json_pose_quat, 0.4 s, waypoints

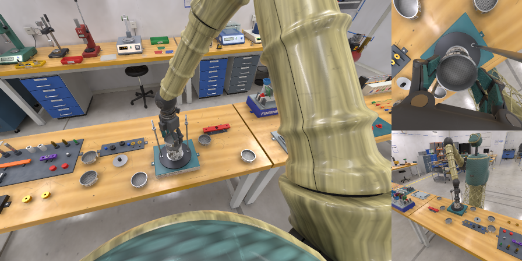R 655 -41 191, -1 0 -100, -85 -53 0, 80. Base. Head -15 46. Camera 129 -21 781, 67 -18 -72, -26 -97 0
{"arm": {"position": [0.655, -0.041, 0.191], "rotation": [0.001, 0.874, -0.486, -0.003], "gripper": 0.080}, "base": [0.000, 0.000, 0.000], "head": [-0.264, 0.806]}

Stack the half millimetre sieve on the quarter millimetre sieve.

{"arm": {"position": [0.655, -0.041, 0.186], "rotation": [0.000, 0.874, -0.486, -0.001], "gripper": 0.068}}
